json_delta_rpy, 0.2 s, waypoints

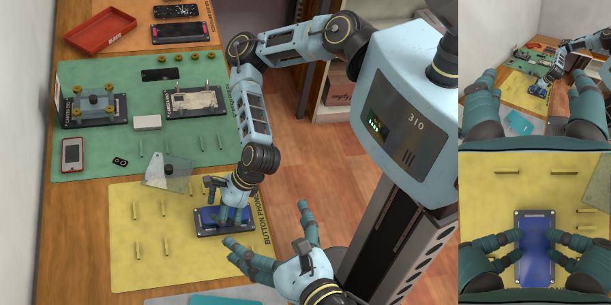R 411 -180 40, 41 -13 -90, -30 -95 0, 27, tips 19 -22 109, 19 21 108, -19 26 111, -19 -26 111. L 468 99 406, -4 -96 -28, -99 0 13, 112, tips 19 66 131, 19 -66 131, -19 -66 131, -19 66 131. Base. Camera 745 418 1087, -33 -55 -76, -88 46 5

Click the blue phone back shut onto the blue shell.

{"right": {"position": {"x": 0.7, "y": -0.8, "z": -8.5}, "rotation": {"roll": 0.2, "pitch": -0.4, "yaw": 0.0}, "grip": 0.26, "thumb": {"thumb_x": 0.0, "thumb_y": -0.5, "thumb_z": 0.5}, "index": {"index_x": 0.0, "index_y": 2.0, "index_z": 1.0}, "middle": {"middle_x": 0.0, "middle_y": -4.0, "middle_z": -2.0}, "ring": {"ring_x": 0.0, "ring_y": 4.0, "ring_z": -2.0}}, "left": {"position": {"x": -0.2, "y": -0.1, "z": 0.1}}, "base": {"forward": 0.0, "left": 0.2, "turn_left": 0.0}}
